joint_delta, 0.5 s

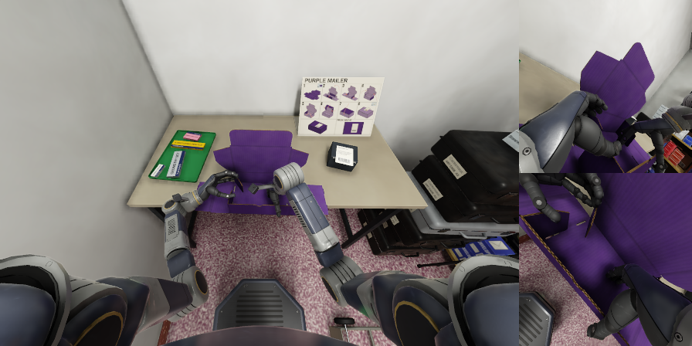R joints -1 19 -26 95 4 -95 14, 433 -60 836, -31 -8 -95, 92 23 -32, 96, tips 16 -8 123, 21 106 124, 4 107 125, -13 106 122, -28 103 103. L joints -10 15 41 61 87 -87 -35, 486 102 890, -6 -99 -9, -95 9 -29, 67, tips 18 -8 125, 21 -89 126, 4 -90 126, -11 -89 121, -27 -90 109. Torso joints 605. Base. Head 0 52. Camera 102 -1 1460, 62 0 -79, 0 -100 0

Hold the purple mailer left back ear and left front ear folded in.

R499506503474515486497500t500496500i500500501m500497502r500499500l500501500 L502498501485490505492483t497489499i500506500m500504499r498500500l500498500 T498 B500500500 E500500
